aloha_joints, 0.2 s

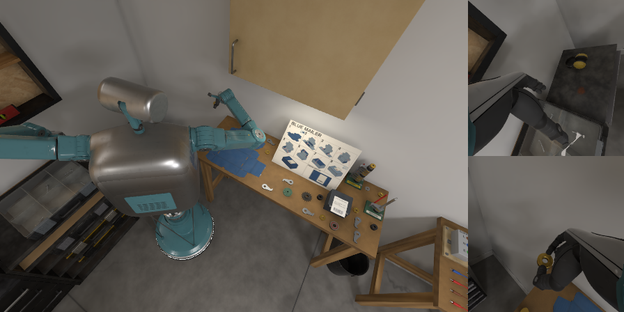R joints 27 58 -16 115 50 -69 61, 512 -323 229, 16 41 -90, 93 -36 1, 16, tips 17 25 107, 18 67 108, 6 45 63. L joints 32 121 -64 122 79 -26 38, 285 526 192, -17 -4 -98, -95 -26 17, 96, tips 15 12 123, 21 -106 124, 4 -106 125. Torso joints 373. Base. Camera -526 -259 1149, 56 -11 -82, -14 -99 4
[0.564, 2.116, -1.113, 2.137, 1.372, -0.451, 0.655, 1.00, 0.015, 0.012, 0.123, 0.021, -0.106, 0.124, 0.004, -0.106, 0.125, 0.475, 1.019, -0.277, 2.003, 0.874, -1.196, 1.069, 0.17, 0.017, 0.025, 0.107, 0.018, 0.067, 0.108, 0.006, 0.045, 0.063, 0.373, 0.000, 0.000, 0.000]

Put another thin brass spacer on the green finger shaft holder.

[0.566, 2.120, -1.114, 2.143, 1.365, -0.452, 0.663, 1.00, 0.015, 0.012, 0.123, 0.021, -0.106, 0.124, 0.004, -0.106, 0.125, 0.469, 1.023, -0.273, 2.003, 0.877, -1.191, 1.068, 0.01, 0.017, 0.029, 0.105, 0.018, 0.060, 0.105, 0.006, 0.045, 0.063, 0.373, -0.001, -0.003, -0.002]
